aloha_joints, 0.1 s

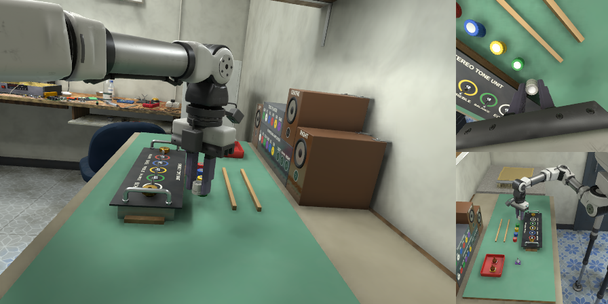R joints 72 102 -85 110 -77 91 -6, 685 -128 57, 0 0 -100, 70 -71 0, 24. Torso joints 571. Base. Camera 579 -616 272, 29 92 -27, 95 -27 12
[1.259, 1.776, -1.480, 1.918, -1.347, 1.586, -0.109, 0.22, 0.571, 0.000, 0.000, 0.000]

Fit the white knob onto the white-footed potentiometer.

[1.340, 1.814, -1.400, 2.022, -1.275, 1.616, -0.068, 0.00, 0.571, 0.000, 0.000, 0.000]
